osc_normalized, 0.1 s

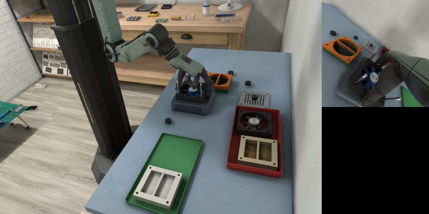R 513 -57 75, 1 -1 -100, 99 14 1, 112, tips 20 -12 148, 31 120 150, 8 119 150, -13 52 68. Camera 876 -818 623, -46 66 -60, 86 50 -12

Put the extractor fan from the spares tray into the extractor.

[0.000, 0.000, 0.011, 0.000, 0.000, 0.000, -0.92, 0.000, 0.000, 0.000, 0.000, 0.000, 0.000, 0.000, 0.000, 0.000, 0.000, 0.000, 0.000]
